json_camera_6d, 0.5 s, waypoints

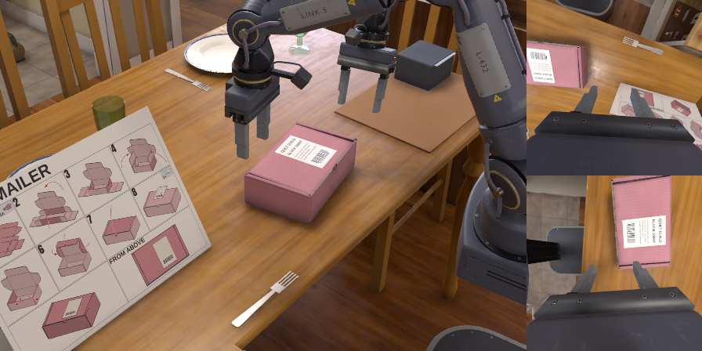R 203 -154 1491, -12 93 35, -88 -27 40, 68. L -18 -60 1243, -1 81 59, -47 51 -72, 61. Base. Camera 941, 0 -80 -59
{"right": {"position": [0.203, -0.154, 1.491], "rotation": [-0.467, 0.252, -0.847, -0.875, -0.267, 0.403], "gripper": 0.068}, "left": {"position": [-0.018, -0.060, 1.243], "rotation": [0.881, 0.283, -0.380, -0.474, 0.513, -0.715], "gripper": 0.061}, "base": [0.000, 0.000, 0.000]}

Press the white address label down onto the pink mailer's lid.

{"right": {"position": [0.228, -0.168, 1.490], "rotation": [-0.471, 0.255, -0.845, -0.875, -0.258, 0.410], "gripper": 0.071}, "left": {"position": [-0.018, -0.060, 1.243], "rotation": [0.881, 0.283, -0.380, -0.474, 0.513, -0.716], "gripper": 0.061}, "base": [0.000, 0.000, 0.000]}
